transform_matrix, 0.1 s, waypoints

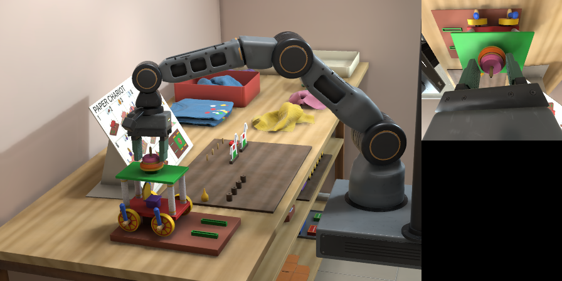R 569 243 203, -2 14 -99, 99 13 0, 52. Base. Camera -94 1675 815, 31 -88 -35, -95 -32 -5
matrix: -0.130 0.991 -0.019 0.569 0.982 0.131 0.138 0.243 0.139 -0.001 -0.990 0.203; gripper: 0.052
base: 0.000 0.000 0.000

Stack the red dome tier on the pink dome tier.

matrix: -0.132 0.991 -0.008 0.569 0.981 0.131 0.141 0.241 0.140 0.010 -0.990 0.232
base: 0.000 0.000 -0.001
